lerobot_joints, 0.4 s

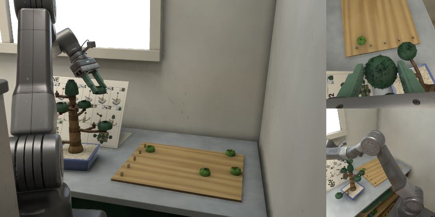R joints -18 47 60 -30 97 -52, 626 7 278, -19 -59 -79, -95 31 0, 53. Torso joints 465. Base. Camera -518 -308 555, 95 5 -29, 6 -100 2
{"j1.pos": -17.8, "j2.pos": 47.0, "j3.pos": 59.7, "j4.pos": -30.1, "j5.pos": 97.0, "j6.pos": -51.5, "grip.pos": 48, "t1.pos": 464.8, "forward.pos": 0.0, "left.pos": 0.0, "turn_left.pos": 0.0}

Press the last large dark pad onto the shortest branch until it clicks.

{"j1.pos": -27.4, "j2.pos": 46.3, "j3.pos": 56.7, "j4.pos": -29.1, "j5.pos": 101.6, "j6.pos": -50.3, "grip.pos": 40, "t1.pos": 464.8, "forward.pos": -0.1, "left.pos": 0.0, "turn_left.pos": 0.0}
